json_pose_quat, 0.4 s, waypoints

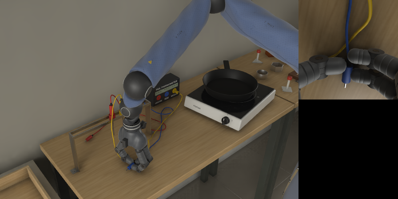R 687 103 861, 0 0 -100, -100 0 0, 3, tips 0 -14 157, 15 8 159, -15 14 159. Base. Camera 127 800 1727, 48 -69 -54, -83 -56 -1
{"arm": {"position": [0.687, 0.103, 0.861], "rotation": [0.003, -0.708, 0.706, 0.000], "gripper": 0.003, "thumb": [0.000, -0.014, 0.157], "index": [0.015, 0.008, 0.159], "middle": [-0.015, 0.014, 0.159]}, "base": [0.000, 0.000, 0.000]}

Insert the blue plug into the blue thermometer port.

{"arm": {"position": [0.687, 0.103, 0.864], "rotation": [0.003, -0.709, 0.706, -0.001], "gripper": 0.000, "thumb": [0.000, 0.003, 0.145], "index": [0.015, -0.007, 0.149], "middle": [-0.015, -0.003, 0.150]}}
